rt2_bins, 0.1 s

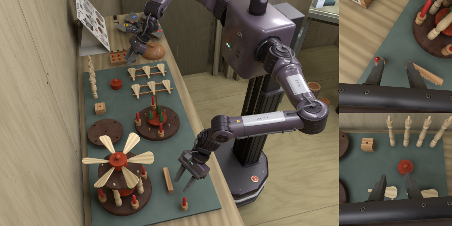R 566 -277 196, 61 1 -79, 1 -100 0, 36. L 559 436 117, 55 17 -82, 30 -95 0, 44. Base. Camera 810 978 1127, -24 -65 -72, -94 35 0

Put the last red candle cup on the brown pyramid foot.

0 128 128 128 128 128 128 171 129 138 128 127 129 140 152 128 128 128
